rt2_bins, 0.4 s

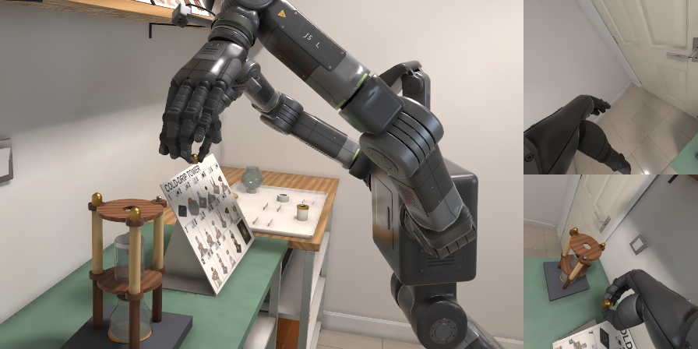R 554 41 351, 4 1 -100, 89 46 3, 9, tips 16 34 124, 24 59 125, 6 57 125, -10 43 56, -22 42 51. L 520 484 466, 0 0 -100, -47 -88 0, 96, tips 15 12 123, 21 -106 124, 4 -106 125, -13 -107 122, -28 -104 102. Base. Camera 461 1217 597, -5 -97 -23, -100 4 6

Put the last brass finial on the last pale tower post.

0 128 128 128 128 128 128 255 128 128 128 128 128 128 128 128 128 128 128 128 128 128 128 128 128 128 128 128 128 0 128 128 128 128 128 128 128 128 128 128 128 128 128 128 128 156 199 128
